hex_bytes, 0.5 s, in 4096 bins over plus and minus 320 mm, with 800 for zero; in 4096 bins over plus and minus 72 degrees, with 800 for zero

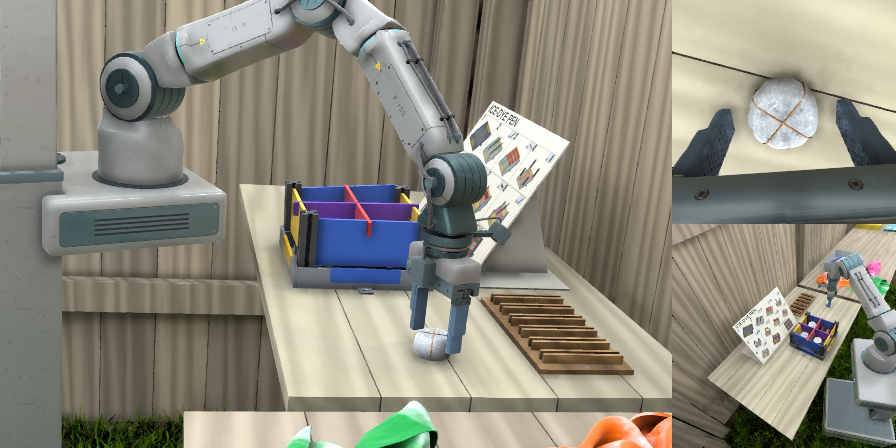R 183 509 1253, 0 100 1, 49 1 -87, 78. Base. Camera 544, 2 28 96, 100 -8 0

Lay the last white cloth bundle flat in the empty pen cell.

8017FF8298037FE80249E800800800
